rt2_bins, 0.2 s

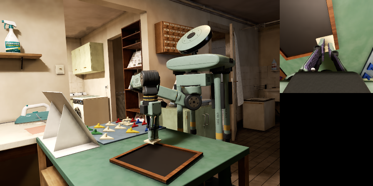R 733 26 60, 0 0 -100, -34 -94 0, 10. Base. Camera 1391 474 294, -79 -61 -6, -60 80 -5

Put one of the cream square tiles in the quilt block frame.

0 128 128 120 128 128 129 255 128 128 128
